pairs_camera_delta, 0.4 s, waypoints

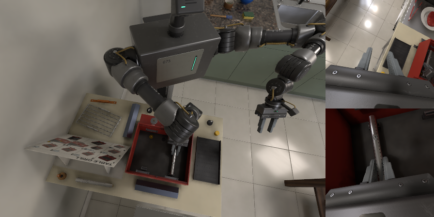R 71 258 939, -16 89 44, -98 -18 0, 18. L 469 97 735, 0 90 44, -100 4 -7, 38. Base. Camera 1027, 5 -44 -90

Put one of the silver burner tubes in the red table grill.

R: position x=+3 y=-4 z=+4 rotation rx=+0.0 ry=-0.3 rz=-0.6 grip=-18 | L: position x=+0 y=+0 z=+0 rotation rx=+0.2 ry=+0.0 rz=-0.3 | base forward=+0 left=+0 turn_left=+0.0
